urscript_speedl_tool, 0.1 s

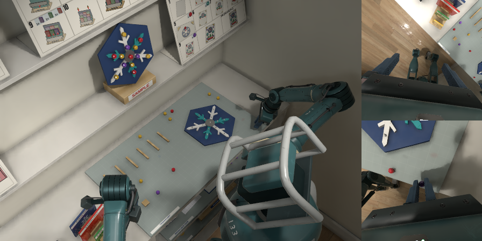R 333 1302 1050, -26 96 7, 23 -1 97, 15. L -155 965 422, 0 100 0, 27 0 96, 110. Base. Camera 1354, -1 77 64, 100 1 0

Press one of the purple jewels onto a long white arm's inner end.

speedl(in_tool([0.206, -0.030, 0.038, 0.04, 0.00, -0.17]), a=5) # right
rq_move(255) # right
speedl(in_tool([0.000, 0.000, 0.000, 0.00, 0.00, 0.00]), a=5) # left
rq_move(0) # left
set_base([0.000, 0.000, 0.00])
